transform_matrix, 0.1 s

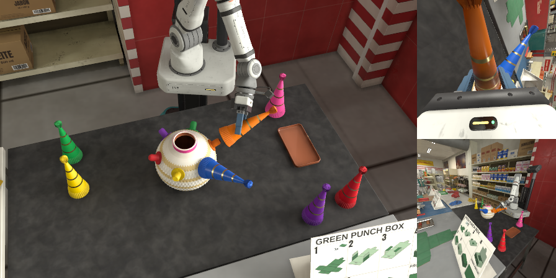R 519 237 194, 77 -9 -63, 61 -21 77, 54. Base. Camera 1399 169 1290, -61 -3 -79, -7 100 1
matrix: 0.200 0.606 0.770 0.519 0.974 -0.207 -0.090 0.237 0.105 0.768 -0.632 0.194; gripper: 0.054
base: 0.000 0.000 0.000

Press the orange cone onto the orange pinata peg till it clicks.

matrix: 0.202 0.605 0.770 0.519 0.974 -0.209 -0.092 0.236 0.106 0.768 -0.632 0.194; gripper: 0.044
